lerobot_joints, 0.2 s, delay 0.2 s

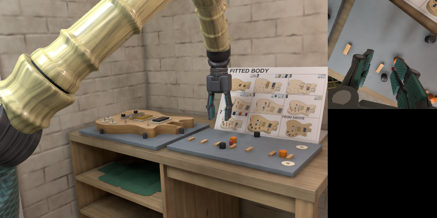R joints 142 34 16 91 -42 -61 11, 789 -411 1001, 1 1 -100, 8 -100 -1, 47. Torso joints 571. Camera -277 -815 1257, 84 51 -20, 50 -86 -6
{"j1.pos": 142.2, "j2.pos": 34.4, "j3.pos": 15.8, "j4.pos": 91.3, "j5.pos": -42.3, "j6.pos": -60.6, "j7.pos": 10.6, "grip.pos": 42, "t1.pos": 571.3}

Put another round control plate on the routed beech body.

{"j1.pos": 141.7, "j2.pos": 39.8, "j3.pos": 13.6, "j4.pos": 85.0, "j5.pos": -44.4, "j6.pos": -64.1, "j7.pos": 2.2, "grip.pos": 42, "t1.pos": 570.7}
